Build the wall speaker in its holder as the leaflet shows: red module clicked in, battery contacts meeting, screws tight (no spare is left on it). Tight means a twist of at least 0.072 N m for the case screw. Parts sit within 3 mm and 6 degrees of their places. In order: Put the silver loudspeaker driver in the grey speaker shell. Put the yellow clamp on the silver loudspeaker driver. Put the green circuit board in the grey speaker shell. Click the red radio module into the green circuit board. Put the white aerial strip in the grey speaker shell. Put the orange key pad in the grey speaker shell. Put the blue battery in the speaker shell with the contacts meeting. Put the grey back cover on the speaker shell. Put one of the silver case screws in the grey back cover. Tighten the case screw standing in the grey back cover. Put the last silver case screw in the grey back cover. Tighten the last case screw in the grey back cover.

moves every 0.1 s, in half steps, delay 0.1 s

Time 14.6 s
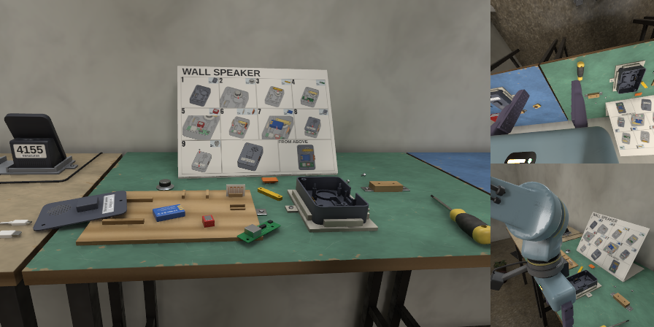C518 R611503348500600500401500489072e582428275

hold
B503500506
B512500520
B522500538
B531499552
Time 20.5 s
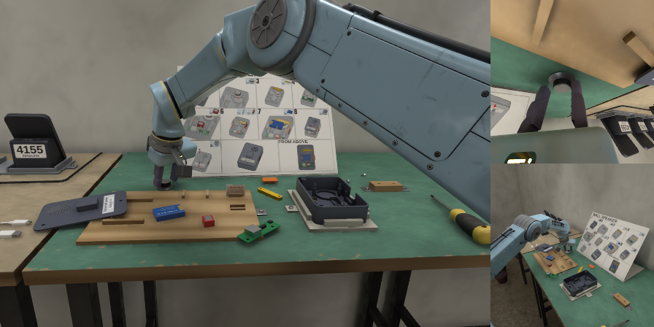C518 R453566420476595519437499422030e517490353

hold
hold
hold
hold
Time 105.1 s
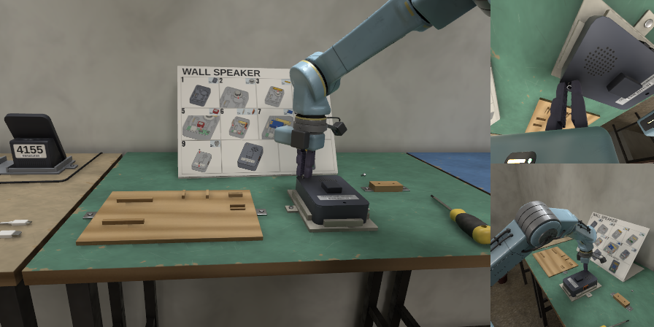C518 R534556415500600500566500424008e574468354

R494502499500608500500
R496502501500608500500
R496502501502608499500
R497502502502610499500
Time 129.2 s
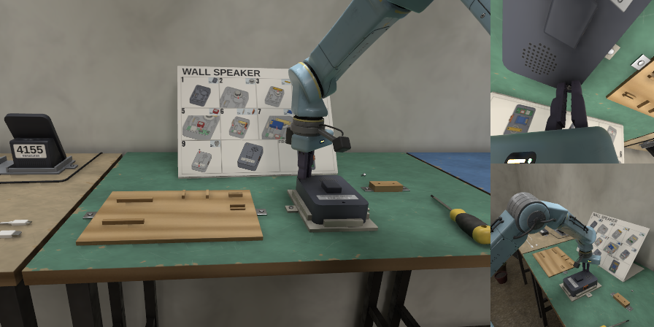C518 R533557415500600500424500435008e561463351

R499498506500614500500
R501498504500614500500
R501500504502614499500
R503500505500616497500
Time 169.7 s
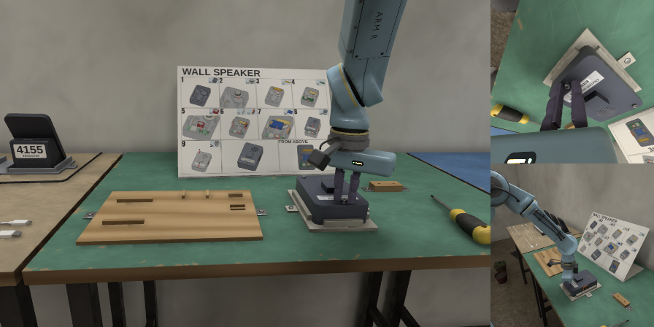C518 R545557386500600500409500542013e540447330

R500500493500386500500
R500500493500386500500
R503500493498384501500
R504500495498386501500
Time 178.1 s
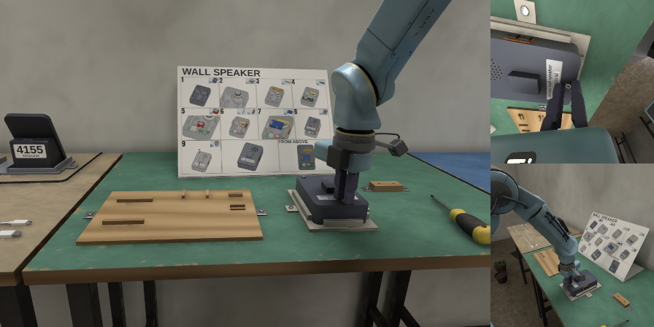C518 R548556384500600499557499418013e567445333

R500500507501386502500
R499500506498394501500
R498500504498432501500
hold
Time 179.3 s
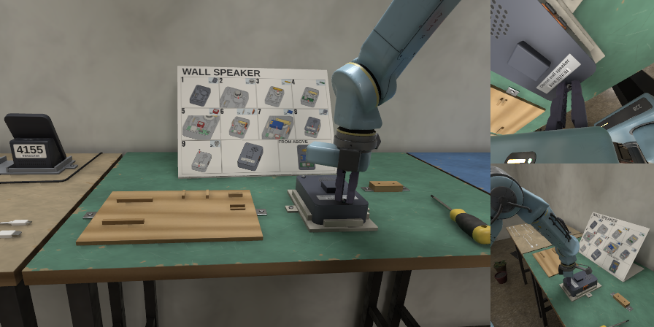C518 R548556385500600500584500445008e571446334

R496502498500614497500
R496502501500616500500
R496502501500618500500
R496502501502616499500
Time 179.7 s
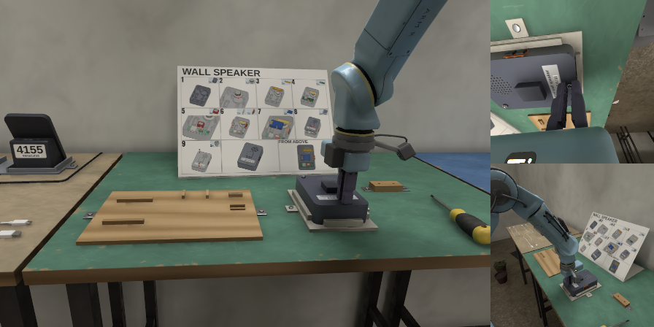C518 R547556384500600500511500401007e562445332

R497502502500614497500e451500496
R497502502500614500500
R498502504500614500500
R498502504500614500500
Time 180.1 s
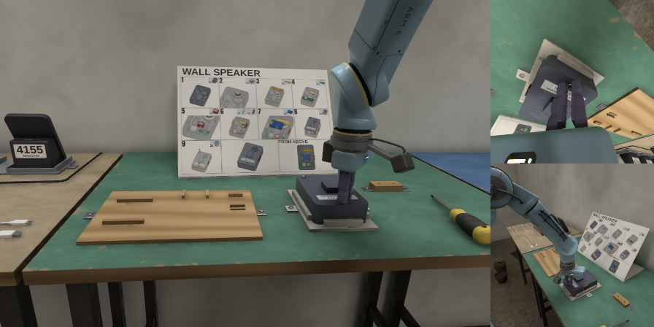C518 R546557385500600500430500428007e553445331

R498502504500616497500
R501502504500616497500
R501502504500614500500
R501502504500612500500
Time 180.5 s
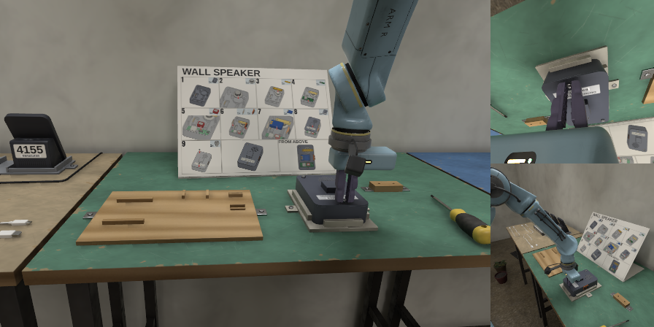C518 R546557386500600500400500508007e544446330

R502502503500614500500
R502502503502614499500e447518498
R504502502502614499500
R504502502500614500500
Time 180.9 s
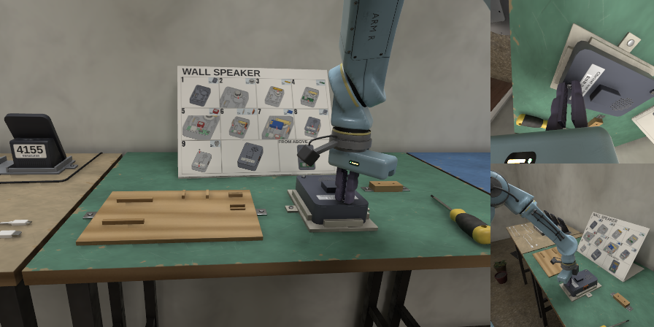C518 R546557386500600500441500581007e534449329

R506502501500614500500
R506502501502616499500
R503502500502614499500
R503502498500614500500
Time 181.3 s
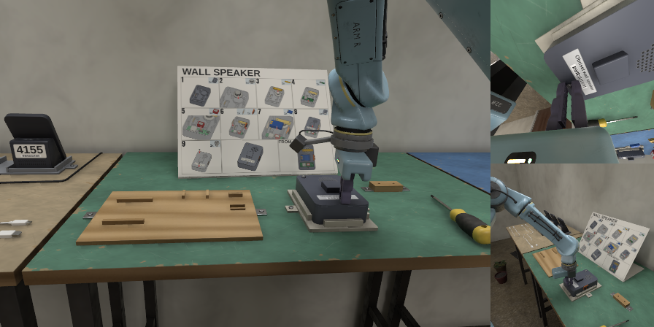C518 R547557386500600500524500597007e523454329

R503502498502614499500
R503500498502616499500
R502502496502616499500
R502502496502614499500
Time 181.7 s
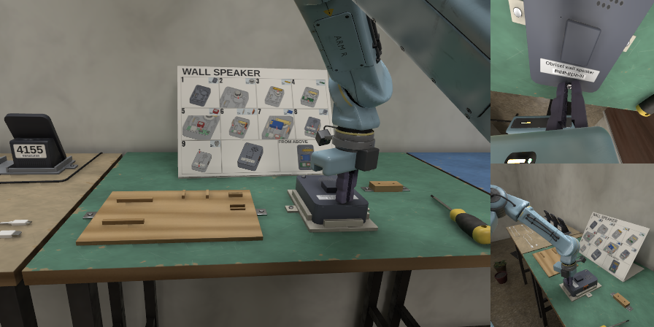C518 R548557386500600500590500544007e511462329

R499500496502614499500
R499500496502614499500
R498500497502606499500
R499500498500566500500
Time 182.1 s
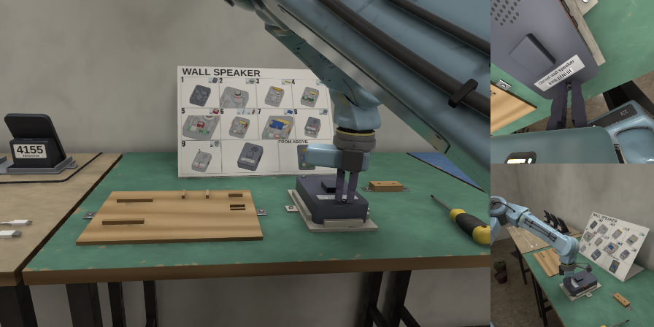C518 R548557385500600500591500459007e500474329

R500500500500522500500
hold
hold
R503500500500452500505
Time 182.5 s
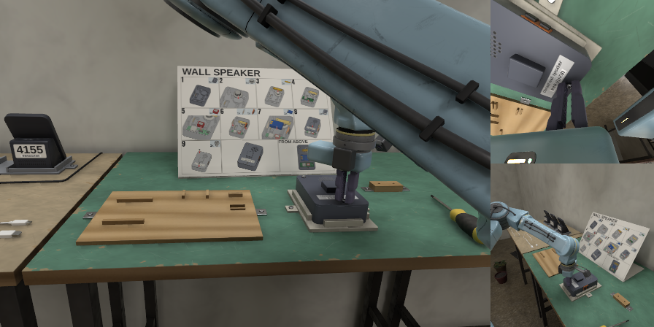C518 R548557385500600500575500434008e496478329

R506500501500404500500
R507500503498386501500
R503500505498384501500
R500500507498386501500
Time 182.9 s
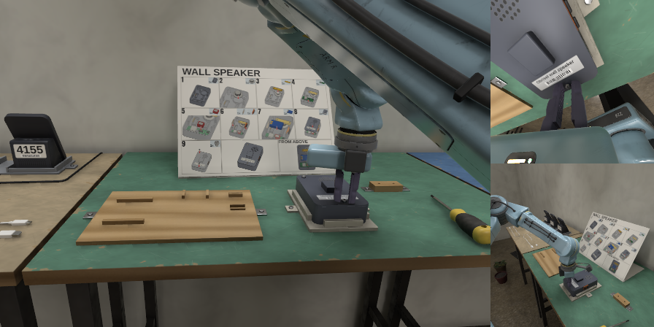C518 R548557385500600500599500486013e503469329

R497500507498384501500
R496500505500386500500
R496500505500386500500
R493500505498386501500
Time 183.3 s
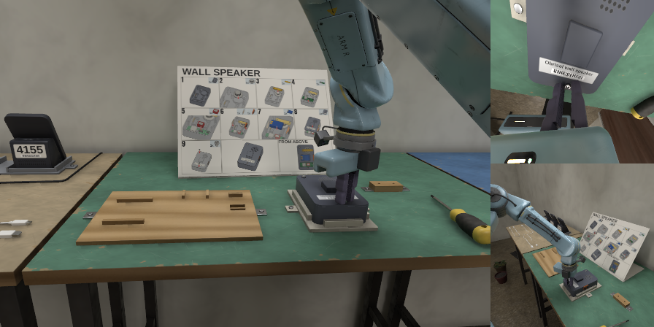C518 R548557387500600500574500567013e515459329

R493500505498386501500
R494498502498384501500e544476501
R493498500498386501500
R493500497500386500500
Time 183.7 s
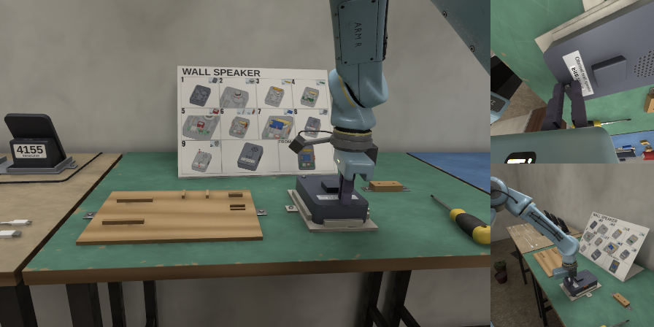C518 R547557387500600500496500600013e526453330

R495500496500386500500
R495500496497386500500
R495500496497384500500
R498500494500384500500
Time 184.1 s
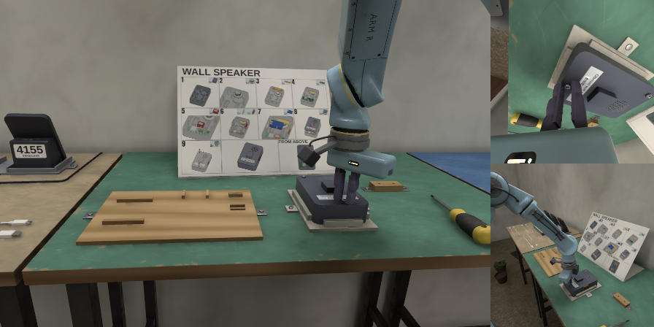C518 R546557387500600500421500562013e536448330

R499500491500386500500
R500500493498386501500
R501500494498388501500
R504500495500388500500
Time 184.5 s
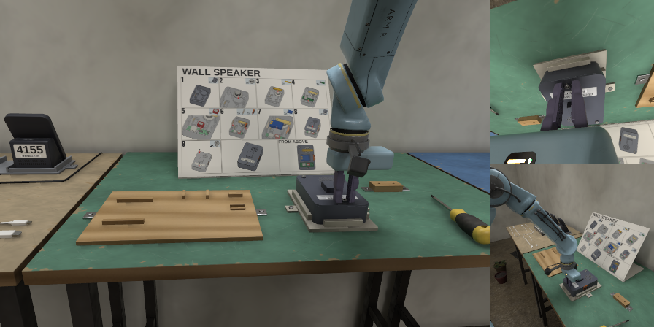C518 R545557385500600500402500478013e546446330

R503500493500386500500
R505500494498386501500
R508500497498384501500
R506500498498384501500
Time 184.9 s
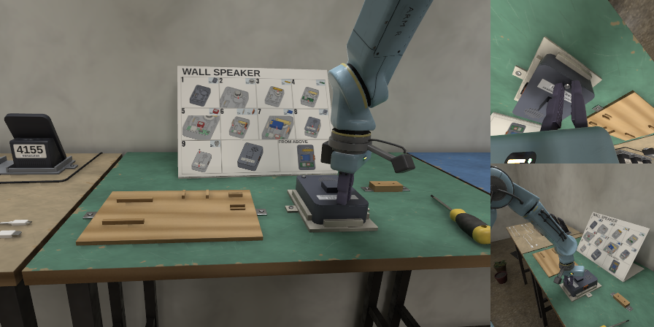C518 R546557384500600500453500412013e556445331

R504500499500384500500
R506500501501386502500e535502505
R507500503498388501500
R508502504498386501500
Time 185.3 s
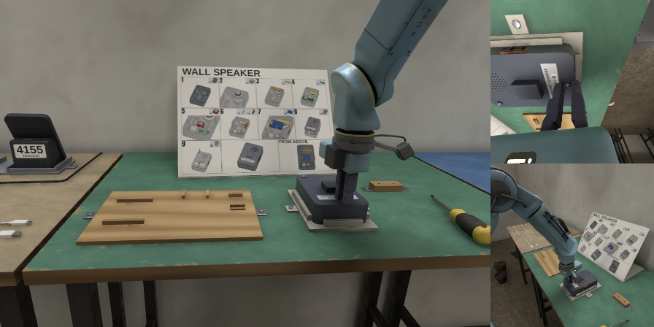C518 R547557384500600500538500408013e564445332

R505502507498386501500
R502500506500386500500
R497498507500394500500
R498500504498436501500
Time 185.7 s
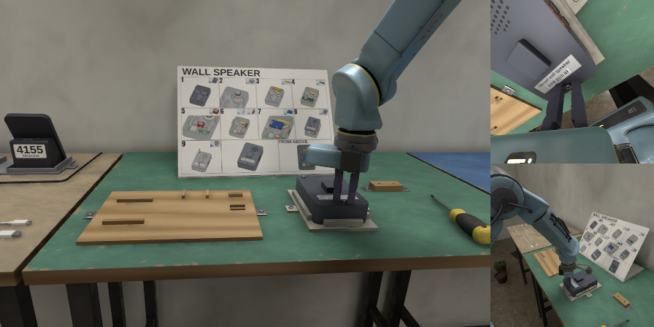C518 R548557385501600500595500470013e573447334

R498500501498476501500
hold
hold
hold
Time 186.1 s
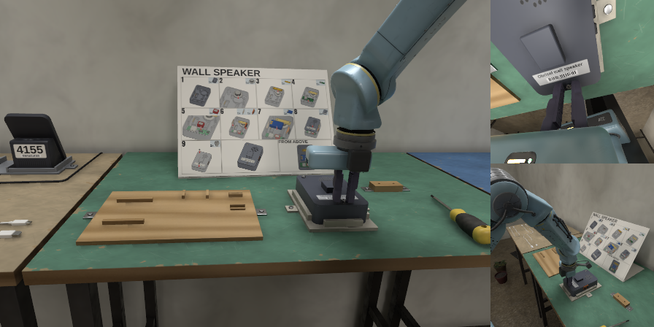C518 R548557385500600499600500499013e576448335

hold
R499502498502550499495
R498502497503598500500
R495500496501614502500
R496500498500614500500
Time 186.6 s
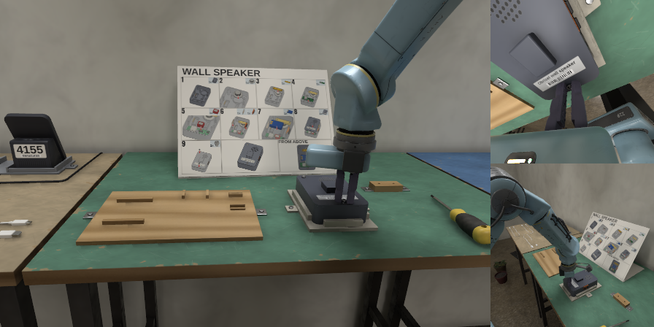C518 R548557385500600500593500463008e573447334

R496500498500616500500
R494500499502616499497
R494500499502616499500
R494500502500616500500
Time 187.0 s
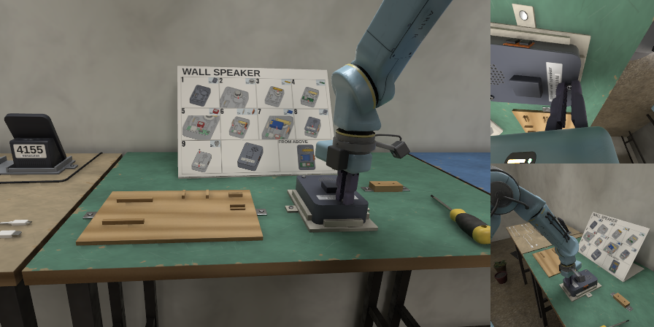C518 R547557384500600500532500405008e564445333

R494500502501614502500e454500493
R495500503502614499500
R495500503502616499500
R496500505502614499500
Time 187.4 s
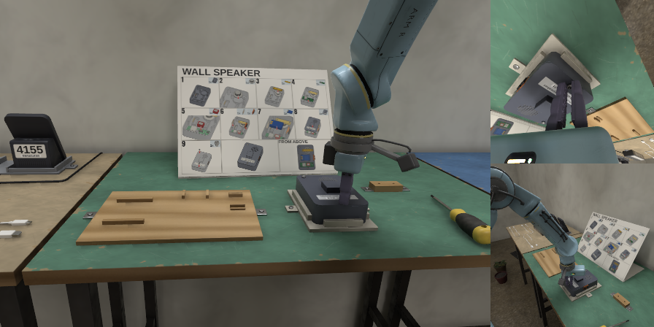C518 R546557384500600500448500415008e555445331

R496500505500614500500
R499500506500616500500
R499500506502616499500
R499500506502616499500
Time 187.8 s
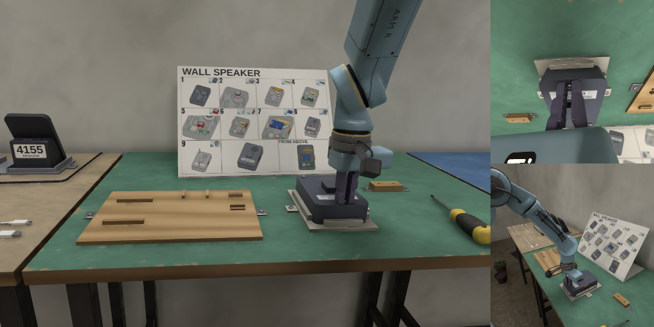C518 R546557385500600500401500485008e546446330

R502500506502616499500
R503500505500616500500
R503498505501614502500
R504498502502616499500
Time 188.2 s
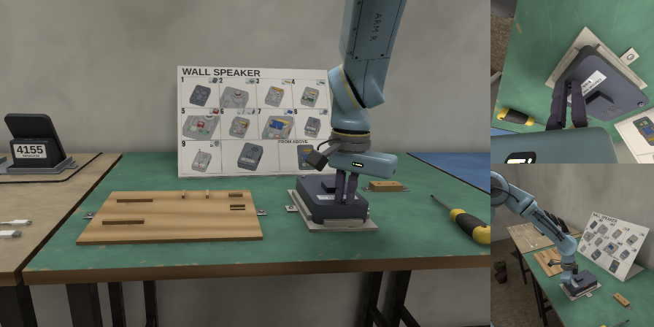C518 R546557386500600500425500566008e536448330

R504500502502614499500
R504500502500614500500
R504500499501614502500e444528497
R503500498502616499500
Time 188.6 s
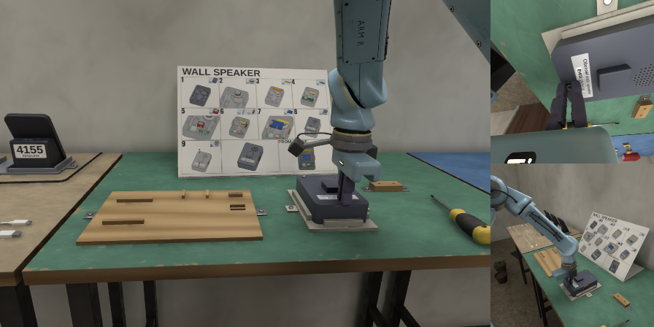C518 R547557387500600500502500600008e526453329

R503500498502614499500
R503500498500612500500
R502500496500614500500
R502500496502614499500
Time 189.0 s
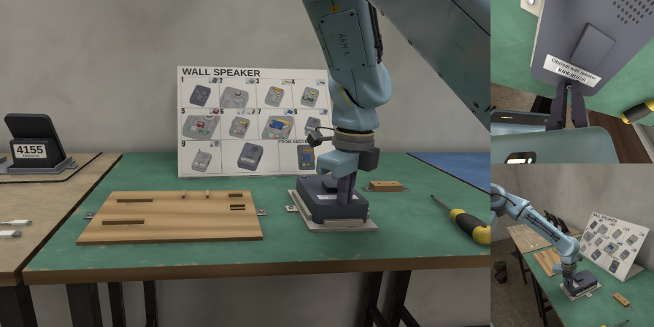C518 R548557386500600500578500562008e513460329

R502500496502616499500
R499500496503614500500
R499500496503614500500
R499498496500606500500
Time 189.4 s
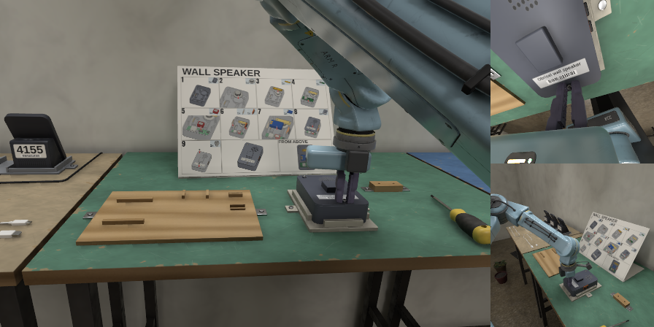C518 R548557385500600500598500480008e502471328

R499498498500566500500
hold
hold
hold
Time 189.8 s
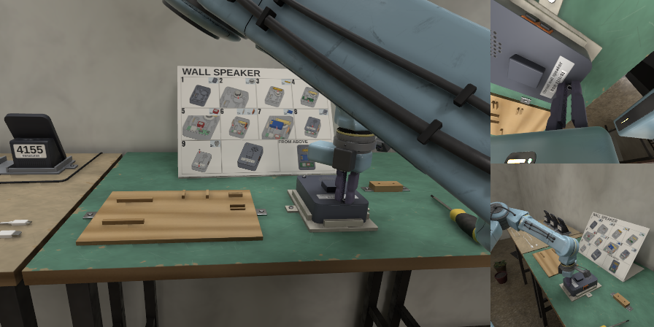C518 R548557385500600500575500434008e496479329

R503500500500452500505
R506500501499404498500
R505500504500386500500
R502500506498386501500
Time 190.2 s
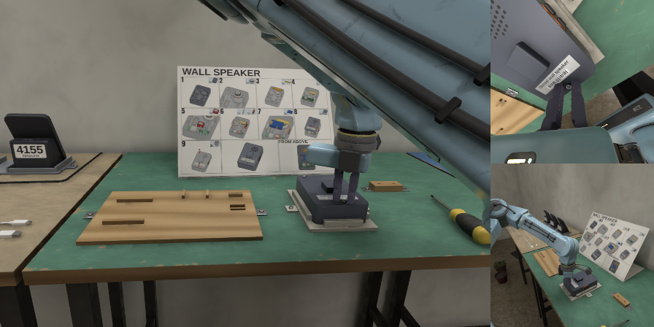C518 R548557385500600500593500465013e500473329

R500500507497386500500
R499500506500386500500
R496500505500386500500
R496498505498386501500
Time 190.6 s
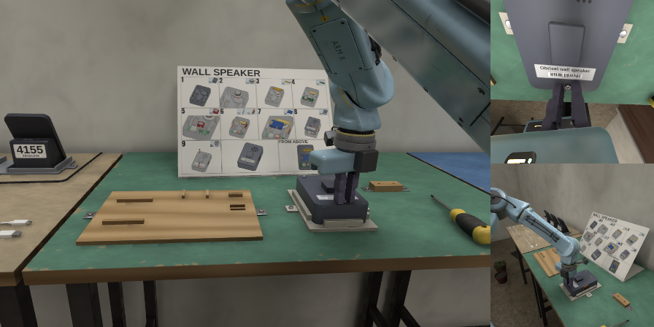C518 R548557386500600500587500549013e512462329

R493500505497386500500
R495500503500388500500
R494500502500386500500
R494498499498386501500
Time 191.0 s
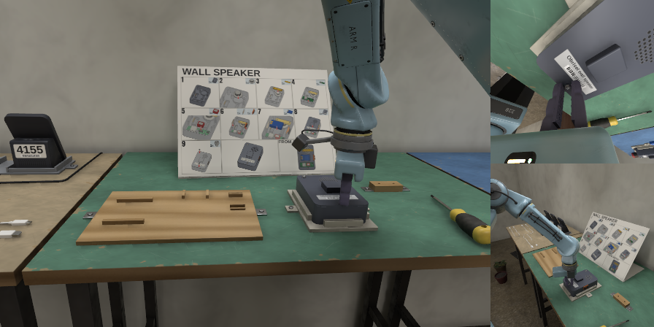C518 R547557387500600500519500598013e523454329

R493498497497386500500
R495500496500388500500
R495502496500388500500
R497500495500386500500
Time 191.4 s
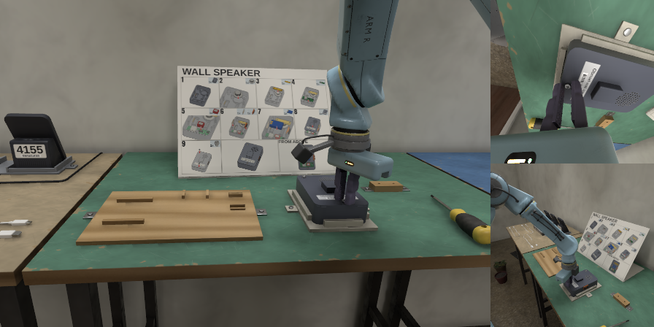C518 R546557387500600500437500578013e534449330

R497500495499386498500
R498500494499388498500
R500500493498386501500
R503500493498386501500
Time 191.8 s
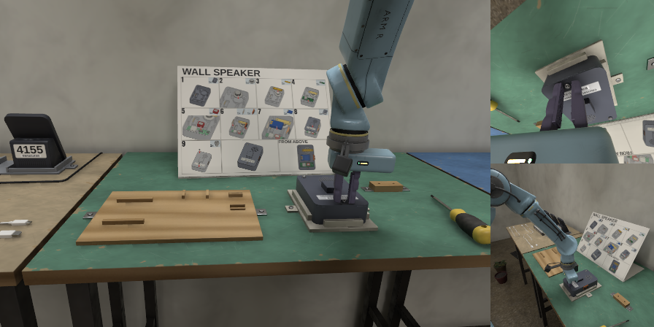C518 R545557386501600500400501502013e544446330

R503500493500386500500e536494502
R503500493500386500500
R505500497500386500500
R508500497500386500500
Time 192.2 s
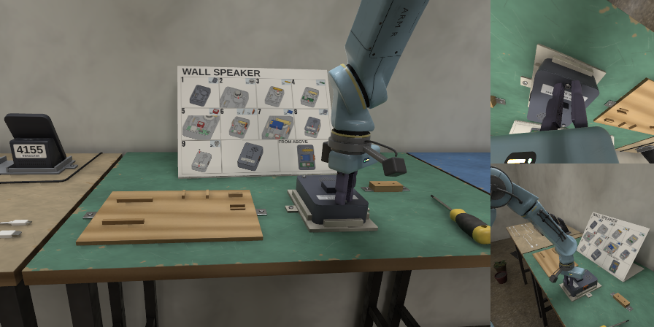C518 R546557384500600500433500425013e553445331

R506500498498388501500
R507500500498386501500
R507500503500386500500
R506500501500386500500
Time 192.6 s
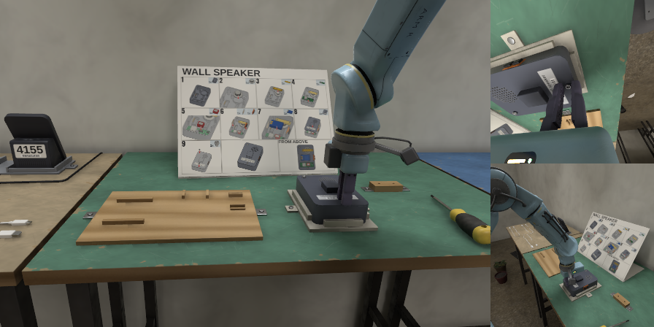C518 R547557384500600500514500401013e563445332

R505500504500386500500
R505500504500386500500
R501500504498386501500
R499500506498396501500e529510509
